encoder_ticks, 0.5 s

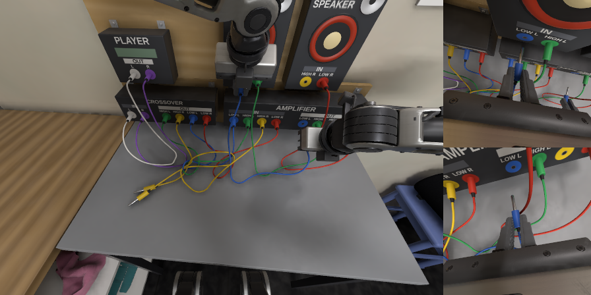R joints 97 64 -113 133 45 -69 86, 430 -237 889, 56 -5 -82, -9 -100 0, 12. L joints 124 1 -118 87 99 -61 78, 507 -49 1014, 47 -4 -88, -8 -100 0, 12. Torso joints 373. Base. Head 0 49. Camera 118 0 1243, 66 0 -75, 0 -100 0
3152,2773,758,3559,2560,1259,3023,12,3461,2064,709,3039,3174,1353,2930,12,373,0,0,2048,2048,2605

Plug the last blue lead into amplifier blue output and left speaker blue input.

3144,2731,778,3492,2586,1276,3000,0,3462,2064,710,3039,3175,1353,2931,0,373,0,0,2048,2047,2605
